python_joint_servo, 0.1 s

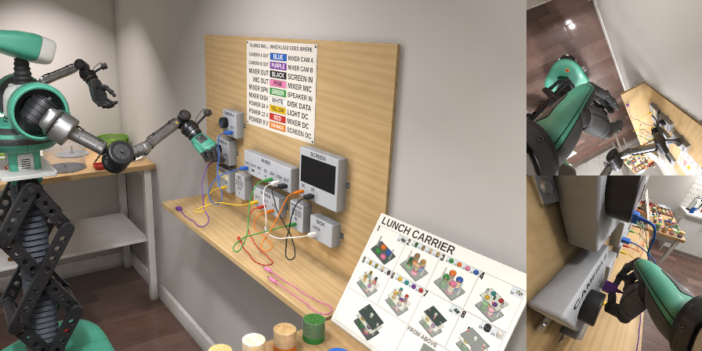R joints 50 21 -31 75 -8 -100 109, 636 -313 208, 44 -4 -90, 0 -100 5, 7, tips 19 31 107, 18 61 108, 7 45 62, -10 44 55, -22 42 51. L joints -22 83 43 120 117 -75 134, 405 254 408, 35 -91 -20, -10 -25 96, 20, tips 15 -29 124, 21 -64 125, 4 -65 125, -12 -65 122, -28 -67 109. Torso joints 391. Base. Camera -286 -2119 737, 51 82 -28, 85 -53 1
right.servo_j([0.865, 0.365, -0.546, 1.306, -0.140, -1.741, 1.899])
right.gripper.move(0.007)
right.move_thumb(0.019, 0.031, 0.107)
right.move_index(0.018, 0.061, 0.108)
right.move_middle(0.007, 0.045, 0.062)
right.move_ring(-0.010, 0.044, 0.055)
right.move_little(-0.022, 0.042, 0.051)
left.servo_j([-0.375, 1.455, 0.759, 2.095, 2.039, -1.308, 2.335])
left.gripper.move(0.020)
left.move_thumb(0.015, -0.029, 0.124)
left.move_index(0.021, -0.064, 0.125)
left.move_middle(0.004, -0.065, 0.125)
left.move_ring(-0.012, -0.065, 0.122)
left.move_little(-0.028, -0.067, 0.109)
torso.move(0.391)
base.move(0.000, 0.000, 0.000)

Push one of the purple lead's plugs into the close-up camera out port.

right.servo_j([0.870, 0.361, -0.545, 1.292, -0.141, -1.734, 1.899])
right.gripper.move(0.000)
right.move_thumb(0.021, 0.054, 0.093)
right.move_index(0.024, 0.038, 0.091)
right.move_little(-0.021, 0.042, 0.051)
left.servo_j([-0.376, 1.463, 0.756, 2.091, 2.042, -1.303, 2.334])
